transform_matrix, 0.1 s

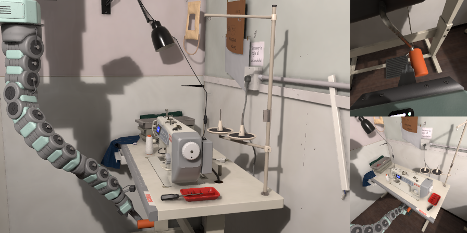R 593 -32 545, 62 2 -79, 0 -100 -2, 0. Base. Camera 356 -1602 1310, 24 96 -16, 97 -24 1
matrix: 0.786 -0.001 0.618 0.593 -0.014 -1.000 0.016 -0.032 0.618 -0.021 -0.786 0.545; gripper: 0.000
base: 0.000 0.000 0.000

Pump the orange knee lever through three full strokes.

matrix: 0.788 -0.008 0.616 0.592 -0.012 -1.000 0.002 -0.040 0.616 -0.009 -0.788 0.544
